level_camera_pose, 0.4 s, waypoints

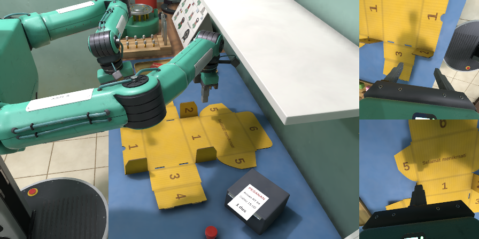R 92 616 838, 0 100 -1, 22 -1 -97, 0. L -182 605 825, 20 98 5, -96 20 -20, 84. Base. Camera 706, 0 65 76, 100 -1 0
R523654459500600499522499403000 L454651456520598505404520480084 B500500500

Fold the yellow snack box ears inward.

R523659462500600499522499402000 L455657450520598505404520480084
